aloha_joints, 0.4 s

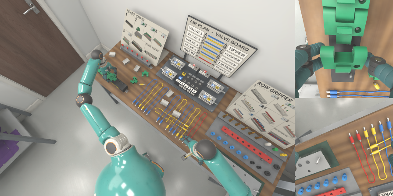R joints 126 39 -55 103 112 -108 8, 372 11 1087, 0 0 -100, 0 100 0, 126, tips 0 -75 146, 12 74 147, -12 74 147. L joints -39 83 69 63 -80 103 -20, 204 735 949, 7 -18 -98, 94 33 0, 50, tips 0 33 145, 12 -34 146, -12 -34 146. Torso joints 405. Base. Camera 203 96 1905, 14 34 -93, 86 -51 -6
[-0.683, 1.448, 1.198, 1.093, -1.391, 1.803, -0.354, 0.39, 0.000, 0.033, 0.145, 0.012, -0.034, 0.146, -0.012, -0.034, 0.146, 2.206, 0.684, -0.968, 1.794, 1.960, -1.892, 0.144, 1.00, 0.000, -0.075, 0.146, 0.012, 0.074, 0.147, -0.012, 0.074, 0.147, 0.405, 0.000, 0.000, 0.000]

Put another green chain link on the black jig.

[-0.558, 1.563, 0.957, 0.701, -1.139, 1.892, -0.587, 0.27, 0.000, 0.004, 0.135, 0.012, -0.010, 0.141, -0.012, -0.010, 0.140, 2.205, 0.685, -0.967, 1.795, 1.960, -1.892, 0.145, 1.00, 0.000, -0.075, 0.146, 0.012, 0.074, 0.147, -0.012, 0.074, 0.147, 0.405, 0.000, 0.000, 0.000]
